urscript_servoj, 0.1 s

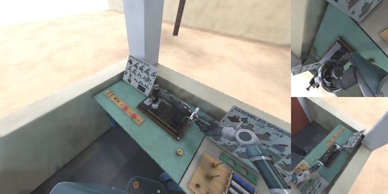R joints -3 50 -6 97 94 -53 107, 511 -241 228, 49 87 0, 15 -9 -99, 47, tips 15 16 125, 24 77 125, 6 77 125, -10 40 65, -21 39 59. Torso joints 839. Base. Head 13 49. Camera 129 12 798, 64 15 -75, 22 -98 0
servoj([-0.0555, 0.8789, -0.0986, 1.6948, 1.6425, -0.9166, 1.8632])
rq_move(131)
set_thumb([0.015, 0.016, 0.125])
set_index([0.024, 0.077, 0.125])
set_middle([0.006, 0.077, 0.125])
set_ring([-0.010, 0.040, 0.065])
set_little([-0.021, 0.039, 0.059])
set_torso([0.839])
set_base([0.000, 0.000, 0.0000])
set_head([0.2238, 0.8468])

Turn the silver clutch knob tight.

servoj([-0.2043, 0.7856, -0.0145, 1.7814, 1.4938, -0.6194, 1.5157])
set_ring([-0.010, 0.040, 0.066])
set_little([-0.021, 0.039, 0.060])
set_head([0.2217, 0.8471])
